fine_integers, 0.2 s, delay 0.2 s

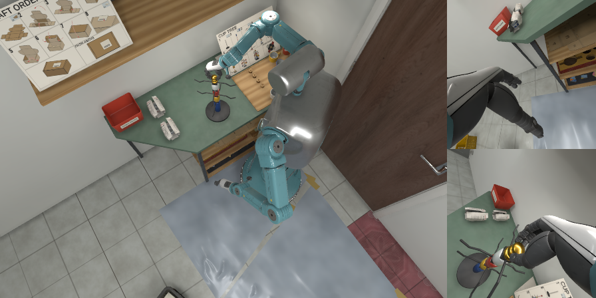R 472 -68 1167, -1 -1 -100, 99 15 -1, 24, tips 17 28 124, 25 66 125, 7 68 125. L 189 360 800, 0 0 -100, -100 0 0, 96, tips 15 12 123, 21 -106 124, 4 -106 125. Base. Camera -52 740 2586, 19 -31 -93, -89 -46 -3
47220,-6751,116656,-20490,-23780,154,2399,1692,2784,12428,2470,6613,12537,671,6752,12513,18856,36024,80022,22216,-22204,-23,9600,1517,1196,12310,2121,-10566,12424,409,-10620,12529,0,0,0

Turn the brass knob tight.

47424,-6820,116567,-19145,-25077,82,2778,1569,2604,12444,2467,6902,12533,679,7054,12521,18894,35979,80038,22217,-22203,-27,9600,1515,1193,12311,2122,-10561,12426,409,-10614,12531,0,-15,-3
